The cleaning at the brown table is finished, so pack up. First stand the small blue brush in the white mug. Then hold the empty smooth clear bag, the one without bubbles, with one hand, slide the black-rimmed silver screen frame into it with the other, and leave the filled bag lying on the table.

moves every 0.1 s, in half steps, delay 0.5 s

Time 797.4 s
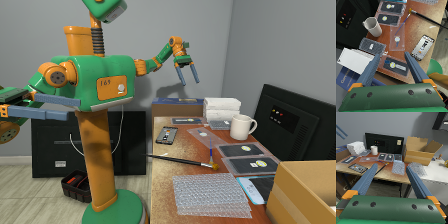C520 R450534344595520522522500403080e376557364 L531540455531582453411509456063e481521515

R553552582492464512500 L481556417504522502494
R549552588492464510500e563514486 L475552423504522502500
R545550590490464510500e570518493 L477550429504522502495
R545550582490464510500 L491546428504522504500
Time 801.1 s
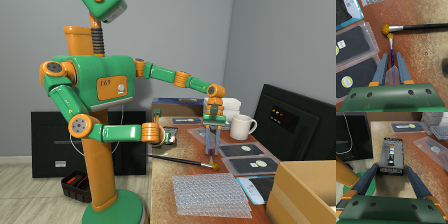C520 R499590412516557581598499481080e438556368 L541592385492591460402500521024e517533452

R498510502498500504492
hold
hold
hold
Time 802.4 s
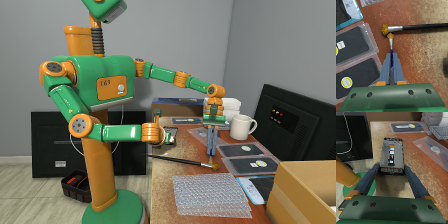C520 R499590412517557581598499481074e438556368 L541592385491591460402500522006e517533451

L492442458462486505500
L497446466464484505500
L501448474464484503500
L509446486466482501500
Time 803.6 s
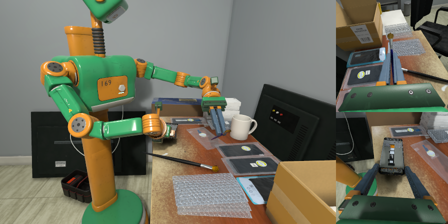C520 R499584412515558580598500481074e438555367 L543559368505547412400502496006e518535468

L565442569476468493500
L569450569476468493500
L571458569480468491500
L576470567484466489500
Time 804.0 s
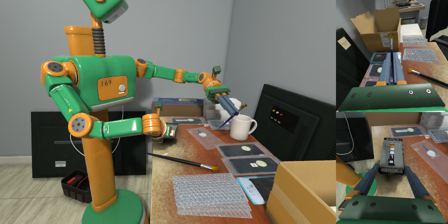C520 R499584412515558580598500481074e438555367 L557547382525530408403503474006e515532481

L580478565486464489500e496532496
L584486565486462489500e497552484
L581494567486462489500
L552500546492474494500
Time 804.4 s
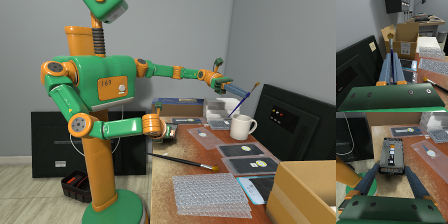C520 R499584412515558580598500481074e438555367 L571536396547514413412501453006e512529489

L521502521
L502500504
hold
hold
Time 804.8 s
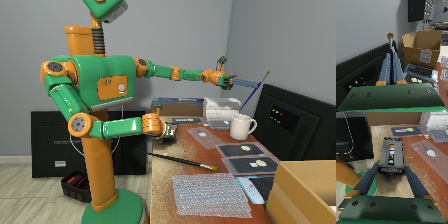C520 R499584412516558580598500481074e438555367 L587530409566501425425500434006e511533490

R498498502502500500500
L494500500
R496500500
hold
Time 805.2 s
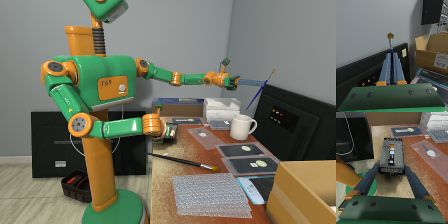C520 R499584412515558580598500481074e438555367 L595530415574497433433500426006e511538487

hold
hold
L488538496502498502500
L482576495504494504500
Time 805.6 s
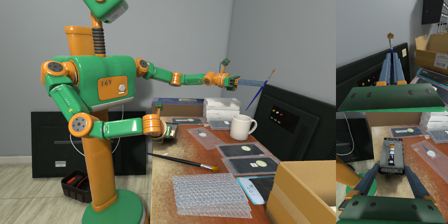C520 R499584412515557581598501481074e438555367 L594530415574497433433500426006e511539487

R498498500 L482592499506492506500e471576477
L484588499506494508500e471562477
L486576499508496508500e479540483
L490564502508498508500e488520492
L494558504508500508500
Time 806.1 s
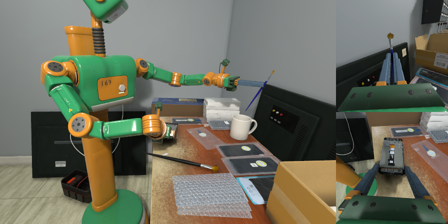C520 R499585412515557580598501481074e438555367 L594533414575498433433500425006e510541487

L494554502506500508510
L494534502
L496512500502500502500
hold
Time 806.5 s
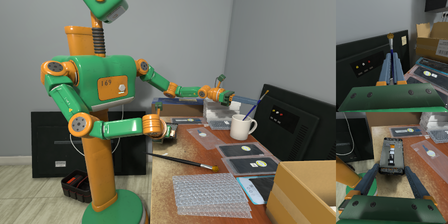C520 R499584412515557580598501481074e438555367 L591551414578504437437500422006e504554483

L496496500502500500516
hold
hold
hold
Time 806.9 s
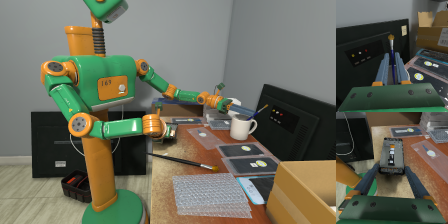C520 R499584412515557580598501481074e438555367 L591561415577510437437500422016e503556483

hold
hold
L498496500
hold
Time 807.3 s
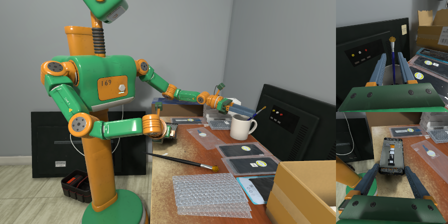C520 R499584412515557581598501481074e438555367 L591562415577511438437500422032e503555483

hold
hold
hold
L490496504508504510500
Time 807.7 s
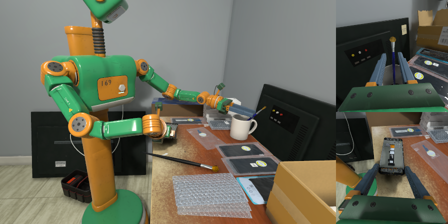C520 R499584412515557581598501481074e438555367 L591562415577511438437500422032e503555483

L482496509517510519500
L475496513523512523500
L473498515523510525500
L473498513523510525500
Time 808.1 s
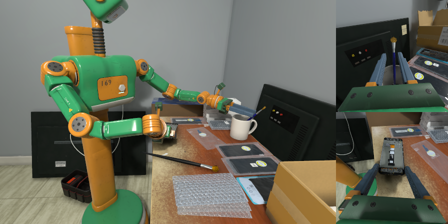C520 R499584412515557581598501481074e438555367 L591561415577511438437500422032e503555483

L472500511523512525500
L462504511523514525500
L450508508523516523500
L438512504523516521500
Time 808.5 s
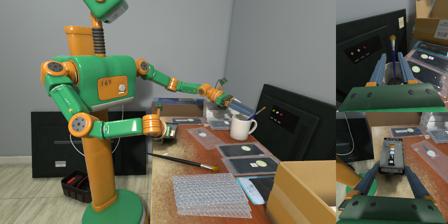C520 R499584412515557581598501481074e438555367 L588561417571528435432501426032e506546489

L430518499523518519500
L426524497523520519500
L424530493521520519506
L418540487519520515500
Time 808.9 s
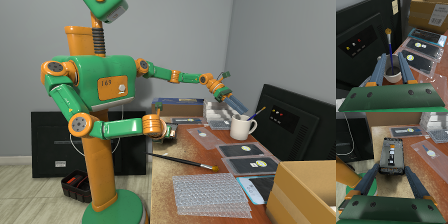C520 R499584412515557581598501481074e438555367 L581562419558551437426500433032e509536492

L413550481518520511506
L411556477518520511500
L417556475516520511500
L447536482510514506500
